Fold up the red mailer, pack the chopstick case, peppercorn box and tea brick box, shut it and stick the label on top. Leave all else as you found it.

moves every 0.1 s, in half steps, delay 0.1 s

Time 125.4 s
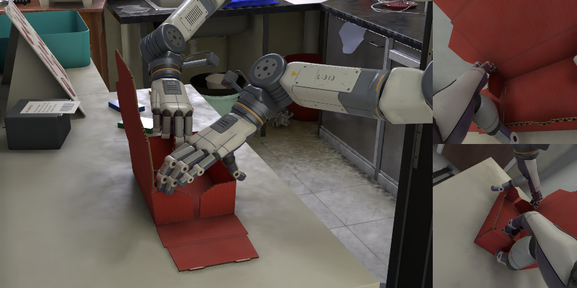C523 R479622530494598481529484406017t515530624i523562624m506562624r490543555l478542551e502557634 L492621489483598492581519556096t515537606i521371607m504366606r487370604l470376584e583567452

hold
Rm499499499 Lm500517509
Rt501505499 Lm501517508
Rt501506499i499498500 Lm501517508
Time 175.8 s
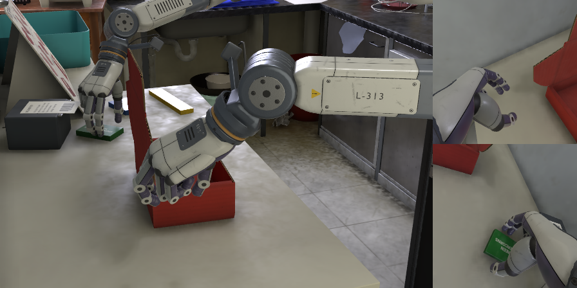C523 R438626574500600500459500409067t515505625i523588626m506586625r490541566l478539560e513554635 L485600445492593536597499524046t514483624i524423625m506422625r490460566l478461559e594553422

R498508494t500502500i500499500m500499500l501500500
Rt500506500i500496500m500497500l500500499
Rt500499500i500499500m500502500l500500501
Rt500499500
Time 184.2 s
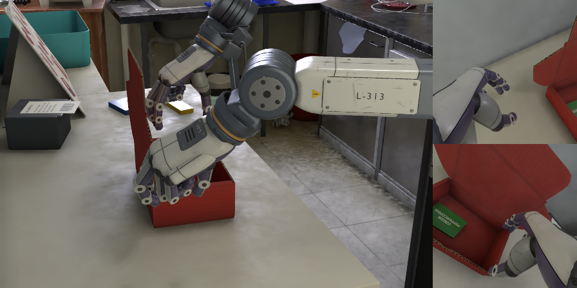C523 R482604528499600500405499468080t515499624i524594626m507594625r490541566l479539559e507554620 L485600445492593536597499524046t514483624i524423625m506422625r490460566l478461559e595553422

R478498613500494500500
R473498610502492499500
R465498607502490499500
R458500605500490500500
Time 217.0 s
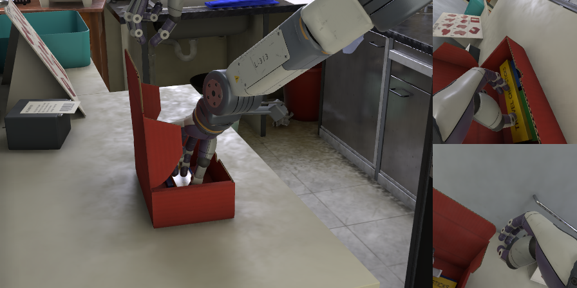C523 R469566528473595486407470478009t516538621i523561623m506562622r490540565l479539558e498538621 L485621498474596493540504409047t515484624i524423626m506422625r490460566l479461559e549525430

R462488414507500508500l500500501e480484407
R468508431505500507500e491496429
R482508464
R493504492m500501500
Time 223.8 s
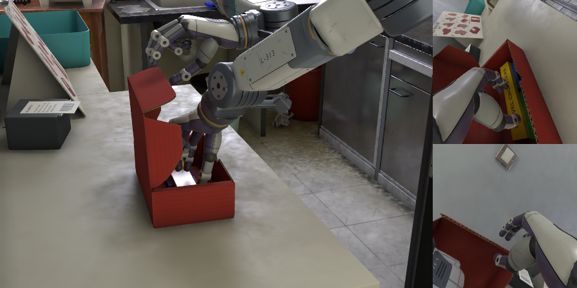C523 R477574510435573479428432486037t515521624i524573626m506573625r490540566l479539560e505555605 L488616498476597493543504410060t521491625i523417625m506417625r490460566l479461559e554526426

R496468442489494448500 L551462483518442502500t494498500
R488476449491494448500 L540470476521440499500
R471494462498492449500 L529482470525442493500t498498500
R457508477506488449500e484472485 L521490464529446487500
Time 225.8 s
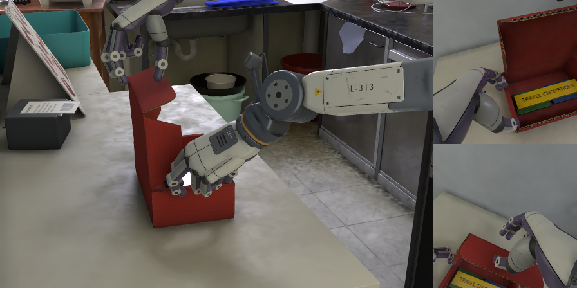C523 R468573494506597477403500476040t515519624i524574626m506574625r490540566l479539560e499545592 L494612476488587548595495531064t515493624i524414625m506413625r490460566l479461559e591547419

L503524501
L503524503
hold
Lt497498500i499499501
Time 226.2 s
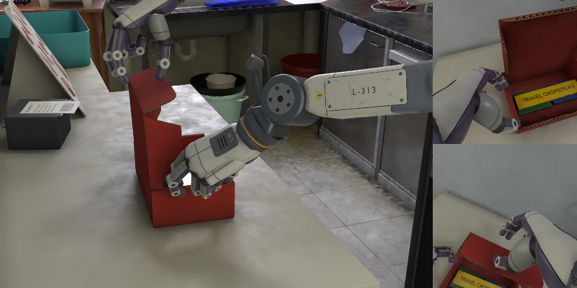C523 R469572494505597477403500476040t515519624i524574626m506574625r490540566l479539560e499546592 L494612476487586549595496531065t517494624i524414625m506413625r490460566l479461559e591547419

hold
Lt496498501
hold
R494502500 Li498498500
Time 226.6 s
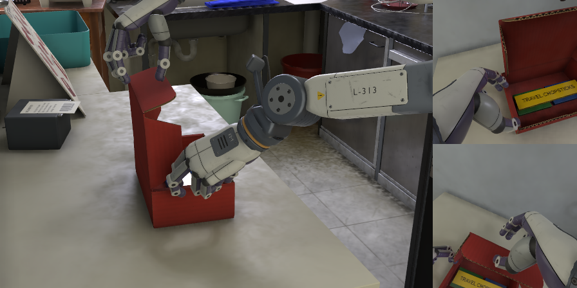C523 R469572494505597477403500476040t515519624i524574626m506574625r490540566l479539560e499546592 L494612476487586549595497531065t517494624i524415626m506413625r490460566l479461559e592547419

Lt495498500
Lt496499500i499499500m500501500
Lt498495500i499502500m500503500r500500499l500500499
Lt499491500i500504500m500505500r500500497l501500497
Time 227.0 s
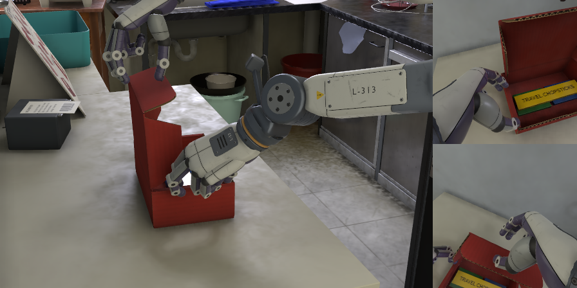C523 R468572494505597476403500476040t515519624i524574626m506574625r490540566l479539560e499546593 L494612476487586549595496531065t516493625i524415626m506414625r490460566l479461559e592547419

Lt499492500
R497512499 Lt499494500i499502500m500501500r500500497
R498528501501500497500 Lt498495500m500498500r500500497l500500498
R500540500 Lt498496500i499501500l500499498
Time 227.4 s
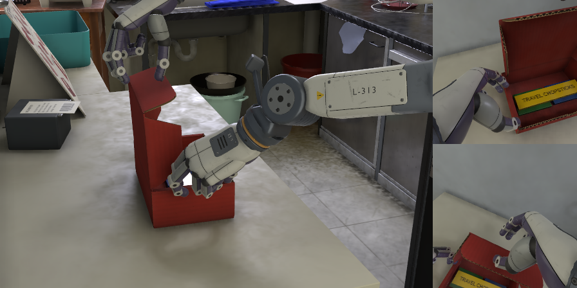C523 R469573494505597476403500476040t515519624i524574626m506574625r490540566l479539560e499546593 L494612476487586549595496531062t517493625i525414625m506418625r490460563l479461557e592547419

R498540501500498496500 Lt498497500m500498500r500499499l500499499
R498540501500498496500 Ll500499501
R498540501500500496500 Lt498498500i499500500m500499500r500499501l500500502
R503534501t499500500 Lr500500502
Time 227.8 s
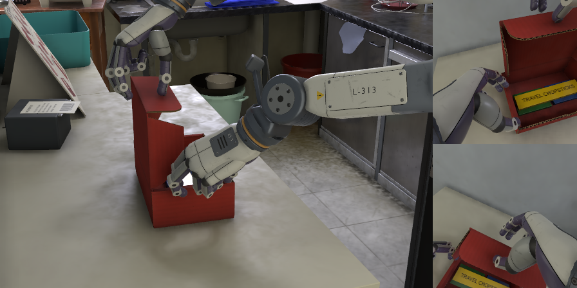C523 R469580494508597477403502475040t516519624i524574626m506574625r490540566l479539560e501549593 L494612476487586549595496531064t517493624i525414625m506416625r490459561l479460555e592547419

R514520503500500500500 Lm500499500
R531514508497502510500e508514516 Lr500501502l500501501
R551518511496506523500t499501500e517526523 Lt498498500
R567528514492510537500e529542526 Ll500500501
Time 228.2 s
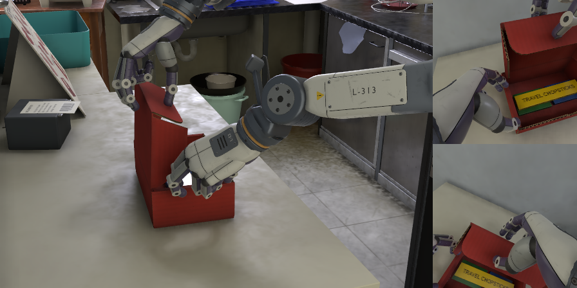C523 R473584495507597477403501475041t515519624i524574626m506574625r490540566l479539560e503552595 L494612476487586549595496531064t517494624i525415625m506415625r490459563l479460557e592547419

R575540513490512547500
R573554511487514552500 Lt498498500
R567564509486514554500 Lr500500501l501500501
R558570506488512554500e558556496
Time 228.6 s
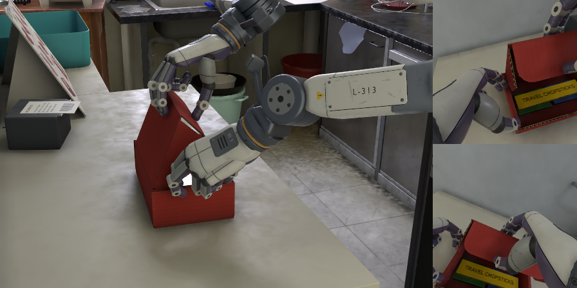C523 R485591498476593471406471484041t514519624i524575626m506576626r490540566l479539560e510562599 L494612476487586549595496531064t517493624i525414625m506415625r490460564l478461558e592547419

R546572504487512552500e555548486
R536566504491510538500t501501500m500497499e546538485
R527556503495504517500t502501500m500496499
R518540502505498492500t502502500
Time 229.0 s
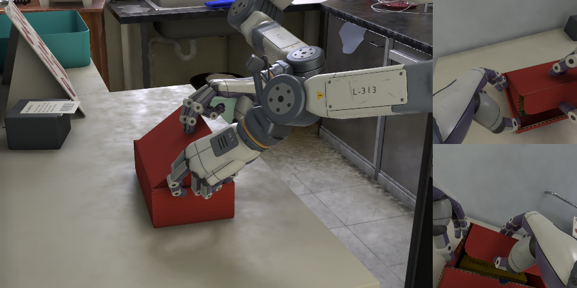C523 R494603500445577467420440495043t514518624i524575626m506577625r490540566l479539560e521571598 L494612476487586549595496531064t517493624i525414625m506415625r491460565l479461559e592547419

R511524502521494471500m500495500
R508514504531492457500e480486499
R507514502536492453500t499500500m499494499e477482489
R506516500535494457500t500499500m499494499e482484481
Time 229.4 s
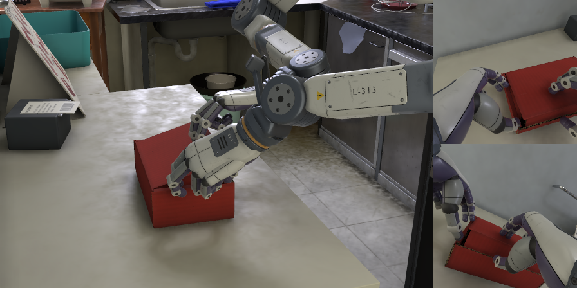C523 R498608501454584473415449489041t515520624i524575626m507577626r490540566l479539560e521572598 L494612476487586549595496531064t517494624i525414625m506415625r491460565l479461559e592547419

R506522498531496467500e490490474
R502524499521498482500
R498526501512500491500
R498520501
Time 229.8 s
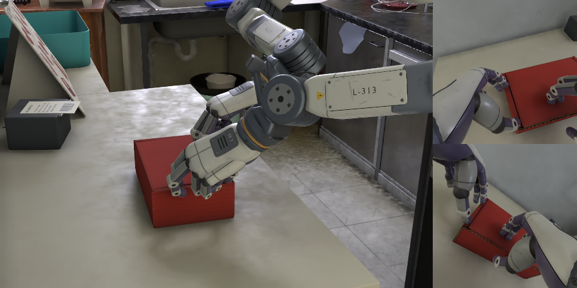C523 R500612502478597493405477476039t515519624i524575626m506572625r490540566l479539560e519570593 L494612476487586549595496531064t517494624i525414625m506415625r491460565l479461559e592547419

Rm500499500
R498512501
Rm501500500
hold
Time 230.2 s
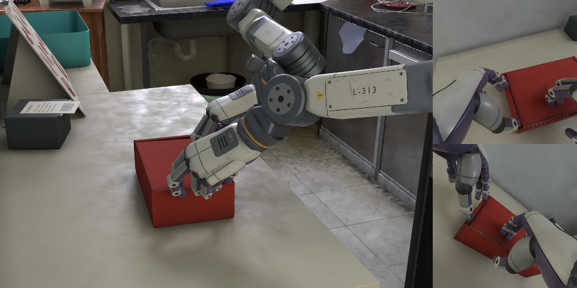C523 R500614502479598495405478476040t515519624i524575626m506572625r490540566l479539560e519570593 L494612476487586549595496531064t517493624i525414625m506415625r491460565l479461559e592547419

R498504501t500506500i500494500m500496501 L503518503
R502470506t500510500 L501490504499504498500
R501434515500500500500t500505500e481484511 L500462504500512500500
R487426535498502507500t500504500i500494500m500495500e474478529 L491450516504528505500t499500500i499500500m500499500r500500501l500500501
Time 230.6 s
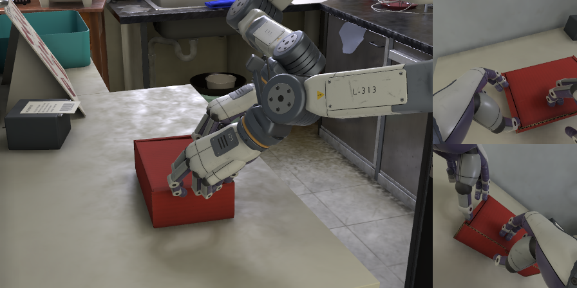C523 R501612502479598495405479476032t515524624i524571626m506570625r490540566l479539560e519570593 L494612476488586549595496530064t516492624i524413625m506415625r491460565l479461559e592546418

R472446557497504516500t500502499i499497499m500498499e478480551 L488458526507544508500
R458472571497506520500t501512497i499493498m500494498r500501498l500500498e485484568 L486470531507550508500
R449488574496506523500t500503499i500497499m500498499r500501500l500500499e489484574 L483476528507548508500t500501500e455470500
R444496578496508525500t500510498i500494499m500495499r500500498l500500498e492484577 L484484521505536507500
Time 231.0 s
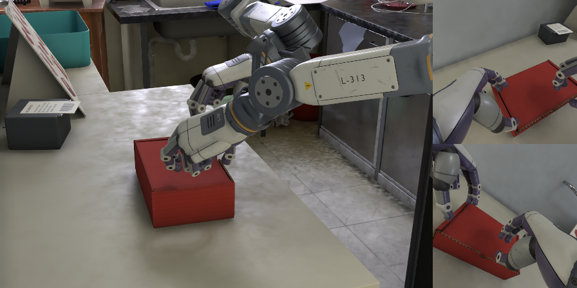C523 R496600512471595494407470479021t516530624i523565625m506565625r490540565l479539559e515566602 L493603480498584554600499505064t515492624i523414625m506414625r491460566l479461560e585537415

R442496585495508527500t499495501i500503501m500502501r500500501l500500501e497482584 L493492511504518505500
R441494588495508527500t500504500i499500500m500498500r499500500l501500500e502478585
R440494591495508527500t499494502i500503501m500502501r500500502l500500501e505476583
R437498589496508529500l500500501e507476576
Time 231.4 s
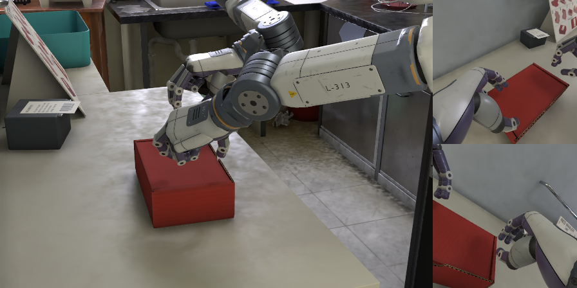C523 R485599526456590493412455484015t515534623i523563625m506563624r490540565l479539559e513562618 L491601483504583556599503489064t515493624i523413625m506414625r491460566l479461560e582536416

R433504585496508529500e511478569
R427510580496508529500e510480556
R426516577498508530500e512484543
R423520573498508530500e509490531
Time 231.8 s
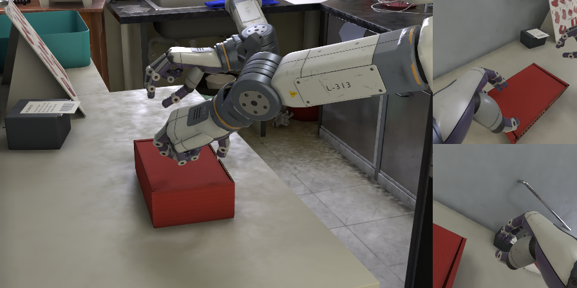C523 R469599545437577493423437491020t515529624i523564625m506564625r490540566l479539560e515558632 L491601483504583556599503489064t515493624i523413625m506414625r491460566l479461560e582536416

R422524572498508530500e507494519
R419526570498508530500e505500509
R419526569499508532500e504504499
R425528556499508526500e499510485
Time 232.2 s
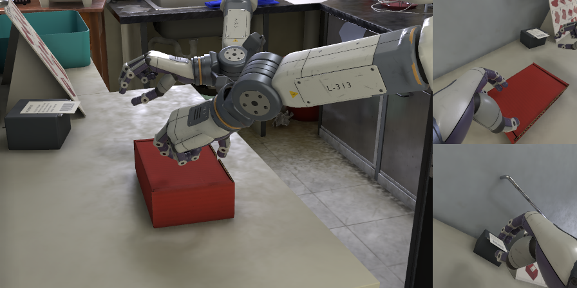C523 R452603560422562496438422496020t515529625i523564625m506564625r490540566l479539560e516556637 L491601483504583556599503489064t515493624i523413625m506414625r491460566l479461560e582536416

R431530538498506518500e495512474 L500500500
R437532519499504509500e490512467
R438532510500502504500
R456526501
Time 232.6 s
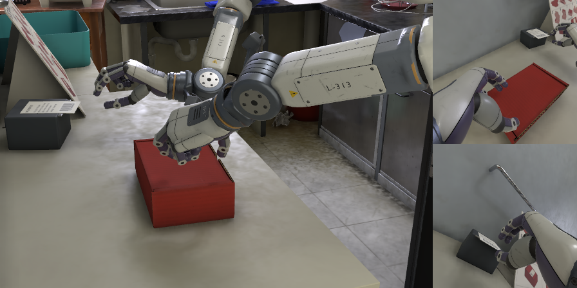C523 R437608568414551499449414499020t515529625i523564625m506564625r490540566l479539560e516558633 L491601483504583556599503489064t515493624i523413625m506414625r491460566l479461560e582536416

R478512499
hold
hold
hold
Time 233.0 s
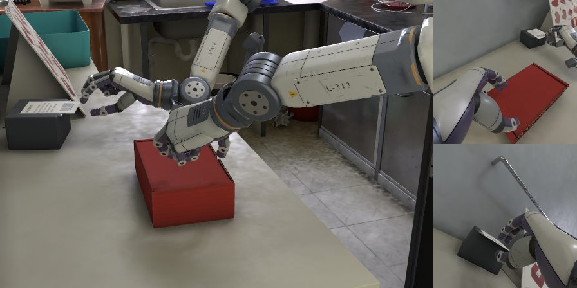C523 R431611568413550499450413499020t515529625i523564625m506564625r490540566l479539560e515559629 L491601483504583556599503489064t515493624i523413625m506414625r491460566l479461560e582536416

hold
R502500499
L503500501
R504500500
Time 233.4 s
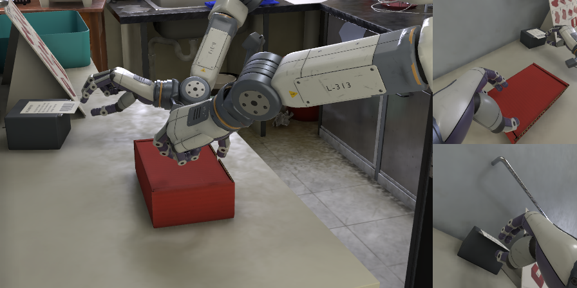C523 R431611568414550499450414499020t515529625i523564625m506564625r490540566l479539560e515559629 L491601483504583556599503489064t515493624i523413625m506414625r491460566l479461560e582536416

hold
R500500500
hold
R496502500
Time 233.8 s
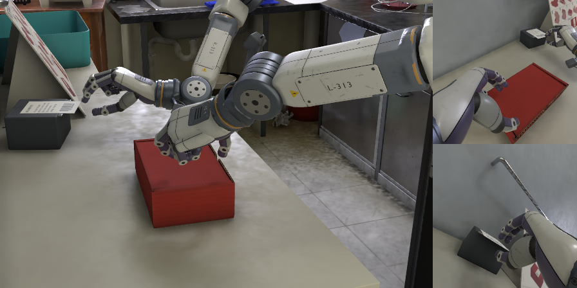C523 R432611568414550499450414499020t515529625i523564625m506564625r490540566l479539560e515559629 L491601483504583556599503489064t515493624i523413625m506414625r491460566l479461560e582536416

R485504501
R473506502
R467504502
R468504499
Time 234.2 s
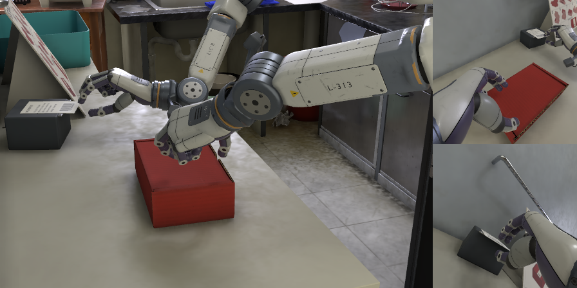C523 R429612568414550499450414499020t515529625i523564625m506564625r490540566l479539560e514560627 L491601483504583556599503489064t515493624i523413625m506414625r491460566l479461560e582536416

R470502498
R472500500
R482500503
hold
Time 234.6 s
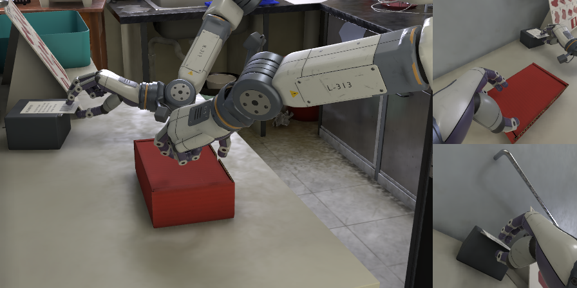C523 R423612568413550499450413499020t515529625i523564625m506564625r490540566l479539560e513560624 L491601483504583556599503489064t515493624i523413625m506414625r491460566l479461560e582536416

hold
Rt500502500
Rt500506500i500496500m500496500
hold
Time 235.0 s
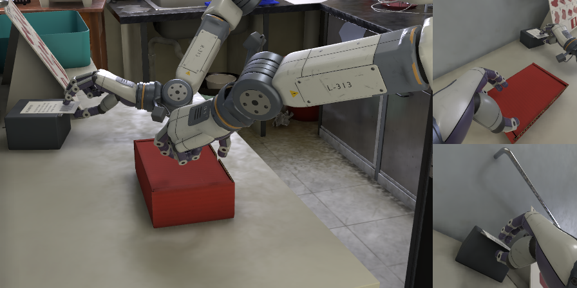C523 R422612568414550499450414499020t515529625i523564625m506564625r490540566l479539560e513560623 L491601483504583556599503489064t515493624i523413625m506414625r491460566l479461560e582536416

Rt500505500i500495500m500496500
Rt500505500i500495500m500496500
Rt500505500i500495500m500496500
Rt500505500i500495500m500495500
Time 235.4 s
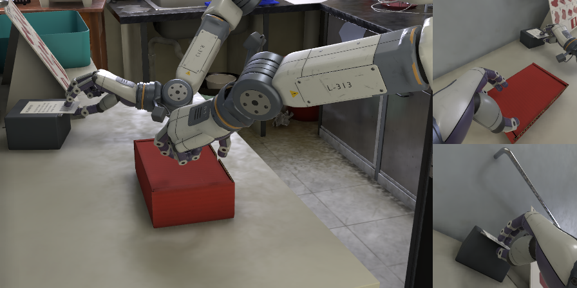C523 R422612568414550499450414499009t515536625i523559625m506560625r490540566l479539560e513560624 L491601483504583556599503489064t515493624i523413625m506414625r491460566l479461560e582536416

Rt500505500i500495500m500495500
Rt500505500i500500499m500498500
Rt502516494i498493497m500494497r500500498l500500499
Rt504528486i497487494m499488493r500500497l500500497
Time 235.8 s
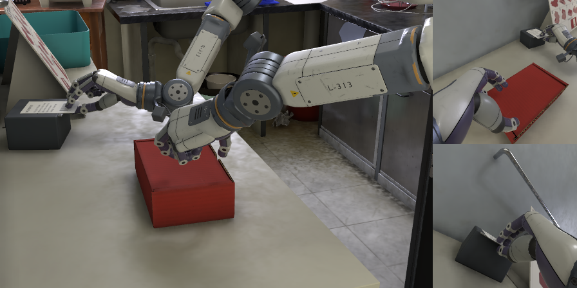C523 R422612568413550499450413499003t515539626i524556626m506556626r490540566l479539560e513560624 L491601483504583556599503489064t515493624i523413625m506414625r491460566l479461560e582536416

Rt505535480i496482492m499482489l501500497
Rt505531482i496481491r500500497
R504502500t505529484r500500497l501501498
R513498501l501500498
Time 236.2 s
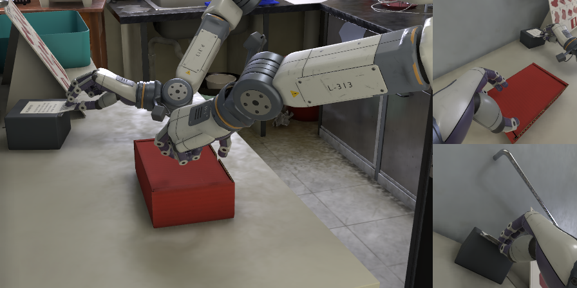C523 R422612568413550499451413499000t514545623i522555625m504556625r490540563l479539557e513559623 L491601483504583556599503489064t515493624i523413625m506414625r491460566l479461560e582536416

R521494499i494483492r500500497l500500498
R529490498t503530483r500500497l500500498
R540484498e505490524
R540478500t504529484i499482492r500501497l500501498e503488526
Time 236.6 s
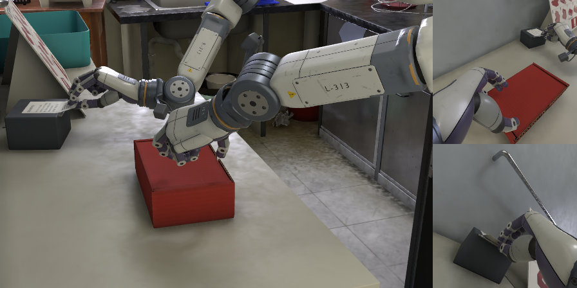C523 R424610568413550499450413499000t515545623i521555625m503554624r490540560l479540554e513559626 L491601483504583556599502489064t515493624i523413625m506414625r491460566l479461560e582536416

R537478501t504528484i500481491m502487492l500501498
R536478499
R540474500
R549470499t499526485r499501499l500501499
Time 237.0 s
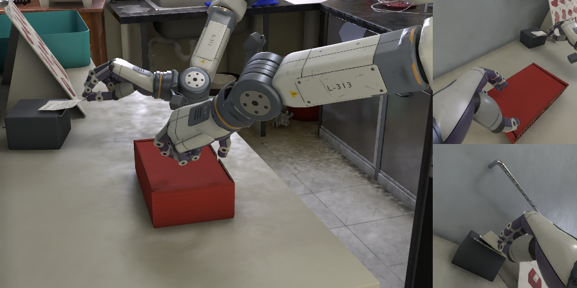C523 R431606569414550499450414499000t516545623i523555625m501552623r491541557l479541552e514557632 L491601483504583556599503489064t515493624i523413625m506414625r491460566l479461560e582536416

R554468501t496521488i494477489
R556466501t498514492i493476488m501499500e509490529
R558468496t504514492i495482492r500502499e507490525
R559468493e510494520
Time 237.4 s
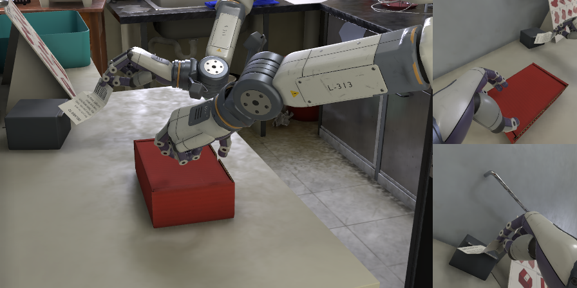C523 R443599569414550499450414499000t515558617i524557626m504542617r490542556l478542551e517555638 L491601483504583556599503489064t515493624i523413625m506414625r491460566l479461560e582536416

R561472481500498500500e510500511
R562476466500494500500e506506500
R563480447500492500500e501514487
R562484432501490502500e498522473
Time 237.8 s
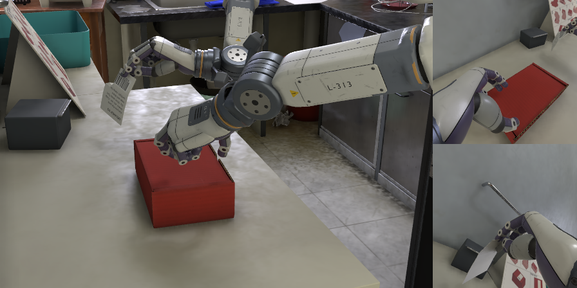C523 R454594566414551498449414499000t517559617i528556626m505544619r490543556l478542551e518555641 L491601483504583556599503489064t515493624i523413625m506414625r491460566l479461560e582536416

R564486425501488502500e499524464
R563488423500488500500e500526460
R566488424500488500500e499526456
R563488423500488500500e500528453
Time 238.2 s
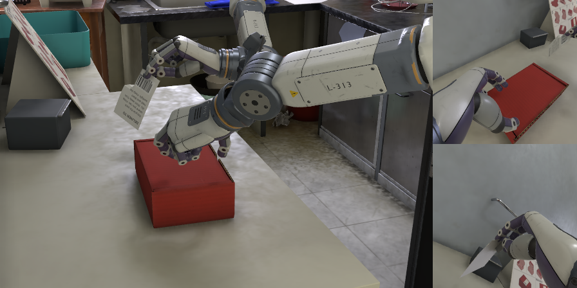C523 R468591551414550491450413495000t517559617i528556626m505544619r490543556l478542551e518559635 L491601483504583556599503489064t515493624i523413625m506414625r491460566l479461560e582536416

R557488423500490500500e500528449
R549490424500490500500e501526444
R540494423500490500500e499522441
R529498423498492501500e499520439
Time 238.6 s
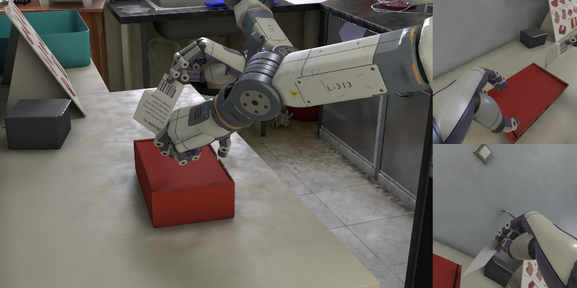C523 R480588536415550485451414491000t517559617i528556626m505544619r490543556l478542551e518565625 L491601483504583556599503489064t515493624i523413625m506414625r491460566l479461560e582536416

R518500421498492501500e499518434
R508502423500494500500e499514434
R501502421500494500500e499512434
R499502422e500510432
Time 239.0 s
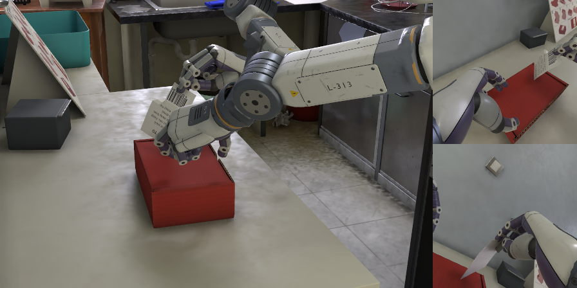C523 R485588520415550480452413489000t517559617i528556626m505544619r490543556l478542551e518568612 L491601483504583556599503489064t515493624i523413625m506414625r491460566l479461560e582536416

R499502441499496498500
R500500470
hold
hold
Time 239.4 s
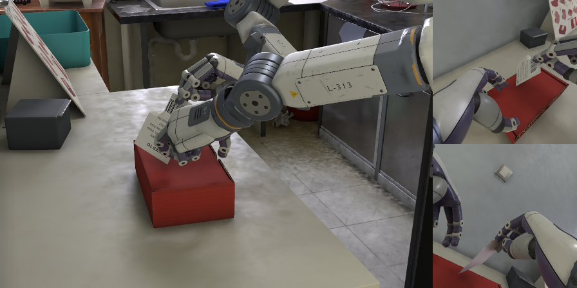C523 R485589508416550479451414488000t517559617i528556626m505544619r490543556l478542551e519570602 L491601483504583556599503489064t515493624i523413625m506414625r491460566l479461560e582536416

hold
R500482500
R500466500
R500470500
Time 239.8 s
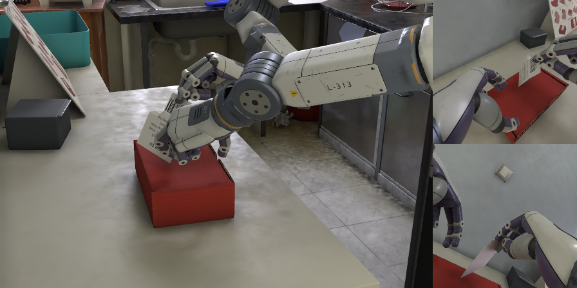C523 R485587508416550478451414488000t517559617i528556626m505544619r490543556l478542551e518570602 L491601483504583556599503489064t515493624i523413625m506414625r491460566l479461560e582536416

R501488502
hold
hold
hold
